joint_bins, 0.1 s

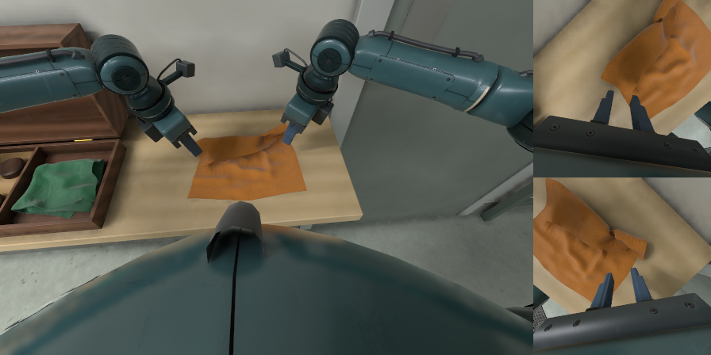R joints 75 36 -79 101 76 -80 8, 489 -98 916, 15 20 -97, 81 -58 0, 30. L joints 87 43 -96 106 83 -69 10, 472 123 916, 16 -21 -97, -81 -59 0, 30. Torso joints 390. Base. Head -5 55. Camera 101 -6 1307, 57 -5 -82, -9 -100 0

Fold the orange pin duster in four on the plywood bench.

126 129 127 136 122 126 149 70 127 129 127 135 121 127 150 69 128 128 128 128 128 128
